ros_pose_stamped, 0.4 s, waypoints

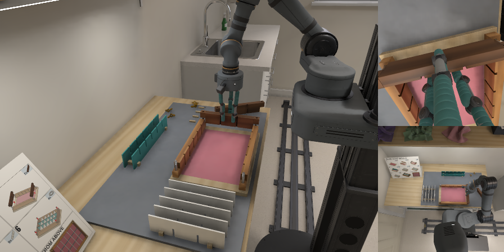R 392 -105 99, 0 0 -100, -87 -50 0, 33. Base. Camera 206 933 671, 29 -82 -50, -95 -31 -3
pose: {position: {x: 0.3920, y: -0.1049, z: 0.0987}, orientation: {x: 0.866, y: -0.499, z: -0.002, w: 0.000}}
gripper: {position: 0.0329}
base: {forward: 0.0000, left: 0.0000, turn_left: 0.000}

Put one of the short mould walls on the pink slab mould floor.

pose: {position: {x: 0.3922, y: -0.1054, z: 0.0878}, orientation: {x: 0.867, y: -0.499, z: 0.000, w: 0.003}}
gripper: {position: 0.0244}
base: {forward: 0.0001, left: 0.0000, turn_left: 0.000}
